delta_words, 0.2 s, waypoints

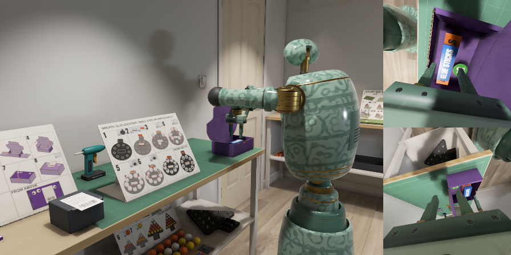R 309 291 1858, -37 80 -46, 78 -1 -63, 43. L 247 351 1639, 1 100 1, -78 0 63, 52. Base. Camera 1249, 0 18 98, 100 1 0

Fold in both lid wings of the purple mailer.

R right 0 tipaway 0 L left 27 up 28 near 29 tipaway 4 tipright 3 close 3 B500500500
